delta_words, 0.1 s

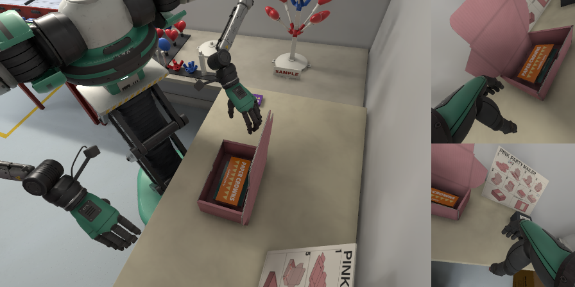R -305 621 235, 10 99 9, 78 -2 -63, 73, tips 15 3 124, 21 91 125, 4 91 125, -13 91 122, -28 93 108. L 14 665 592, 0 100 -1, -65 1 76, 85, tips 14 3 125, 21 -97 125, 4 -97 125, -13 -97 122, -27 -96 107. Base. Camera 773, -9 79 61, 99 11 0

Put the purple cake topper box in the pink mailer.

R right 0 tipaway 0 close 1t500500500i500500500m500500500r500500500l500500500 L right 11 down 4 away 42 cw 9 open 1t500500500i500499500m500500500r500500500l500498500 B500500500
